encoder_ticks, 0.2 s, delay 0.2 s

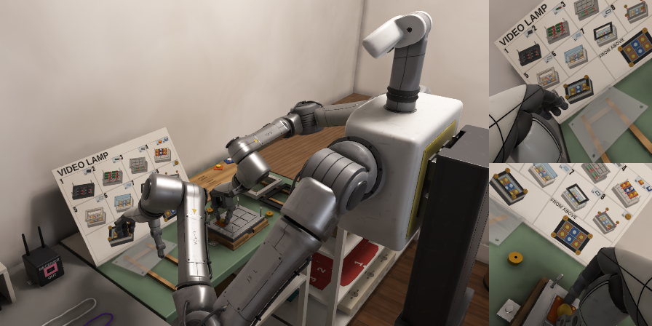R joints 68 24 -75 105 -148 90 -88, 532 58 54, 1 2 -100, 100 0 1, 8, tips 15 32 135, 17 65 136, 7 48 68, -11 46 60. L joints 10 44 -11 131 30 -91 37, 542 350 122, 0 0 -100, -100 0 0, 104, tips 8 20 127, 25 -123 129, 7 -122 130, -12 -123 125. Torso joints 797. Base. Camera -246 914 830, 56 -70 -45, -78 -63 1
2817,2324,1199,3238,368,3068,1047,8,15,32,135,17,65,136,7,48,68,-11,46,60,2166,2553,1922,3544,2393,1017,2467,104,8,20,127,25,-123,129,7,-122,130,-12,-123,125,797,0,0,2048

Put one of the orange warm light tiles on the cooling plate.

2817,2324,1200,3238,370,3069,1047,14,14,27,134,16,74,135,7,46,77,-11,45,69,2166,2553,1922,3544,2393,1016,2467,104,7,20,127,25,-124,129,7,-122,130,-12,-124,125,797,0,0,2048
